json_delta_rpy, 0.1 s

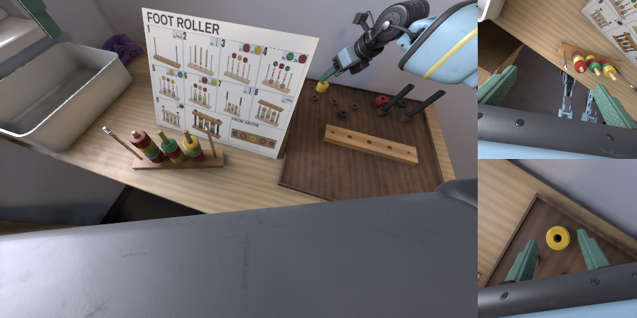R 692 -381 832, 39 16 -91, 35 -94 -1, 56. L 499 295 1085, -9 0 -100, 0 -100 0, 110. Base. Head -6 63. Camera 204 -6 1201, 45 -4 -89, -10 -100 0

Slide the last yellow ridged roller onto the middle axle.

{"right": {"position": {"x": 0.6, "y": -0.2, "z": -0.4}, "rotation": {"roll": 0.0, "pitch": -0.2, "yaw": 0.0}}}
